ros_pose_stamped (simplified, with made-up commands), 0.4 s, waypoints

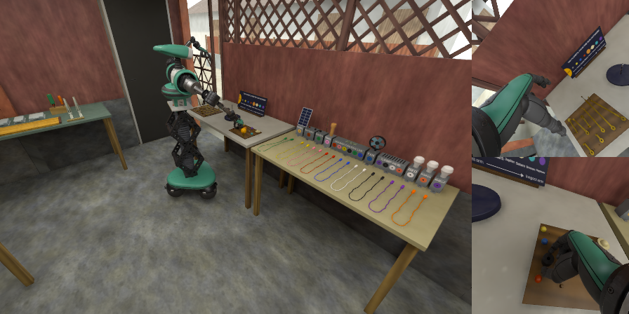R 455 -239 826, -1 34 -94, 100 3 0, 20, tips 15 22 124, 15 72 125, 6 43 74, -10 40 66, -21 39 59. L 363 406 1361, 0 0 -100, -100 0 0, 96, tips 15 12 123, 24 -105 124, 6 -106 125, -10 -40 66, -22 -39 60. Base. Camera -320 -1976 1659, 34 78 -53, 92 -40 -1
right_pose: {position: {x: 0.4555, y: -0.2385, z: 0.8257}, orientation: {x: -0.687, y: -0.705, z: -0.121, w: 0.124}}
right_gripper: {position: 0.0201}
right_thumb: {thumb_x: 0.0149, thumb_y: 0.0224, thumb_z: 0.1242}
right_index: {index_x: 0.0153, index_y: 0.0717, index_z: 0.1251}
right_middle: {middle_x: 0.0060, middle_y: 0.0434, middle_z: 0.0741}
right_ring: {ring_x: -0.0099, ring_y: 0.0402, ring_z: 0.0660}
right_little: {little_x: -0.0215, little_y: 0.0395, little_z: 0.0592}
left_pose: {position: {x: 0.3634, y: 0.4062, z: 1.3614}, orientation: {x: 0.707, y: -0.707, z: -0.001, w: 0.001}}
left_gripper: {position: 0.0960}
left_thumb: {thumb_x: 0.0151, thumb_y: 0.0123, thumb_z: 0.1230}
left_index: {index_x: 0.0239, index_y: -0.1054, index_z: 0.1244}
left_middle: {middle_x: 0.0060, middle_y: -0.1062, middle_z: 0.1253}
left_ring: {ring_x: -0.0100, ring_y: -0.0398, ring_z: 0.0661}
left_little: {little_x: -0.0216, little_y: -0.0392, little_z: 0.0600}
base: {forward: 0.0000, left: 0.0000, turn_left: 0.000}

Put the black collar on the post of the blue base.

right_pose: {position: {x: 0.4549, y: -0.2395, z: 0.8253}, orientation: {x: -0.685, y: -0.708, z: -0.116, w: 0.126}}
right_gripper: {position: 0.0000}
right_thumb: {thumb_x: 0.0149, thumb_y: 0.0347, thumb_z: 0.1242}
right_index: {index_x: 0.0153, index_y: 0.0597, index_z: 0.1251}
right_middle: {middle_x: 0.0069, middle_y: 0.0435, middle_z: 0.0742}
right_ring: {ring_x: -0.0100, ring_y: 0.0402, ring_z: 0.0664}
right_little: {little_x: -0.0208, little_y: 0.0387, little_z: 0.0595}
left_pose: {position: {x: 0.3633, y: 0.4070, z: 1.3615}, orientation: {x: 0.707, y: -0.707, z: 0.000, w: 0.000}}
left_thumb: {thumb_x: 0.0150, thumb_y: 0.0120, thumb_z: 0.1231}
left_index: {index_x: 0.0221, index_y: -0.1057, index_z: 0.1242}
left_ring: {ring_x: -0.0100, ring_y: -0.0399, ring_z: 0.0660}
left_little: {little_x: -0.0210, little_y: -0.0392, little_z: 0.0608}
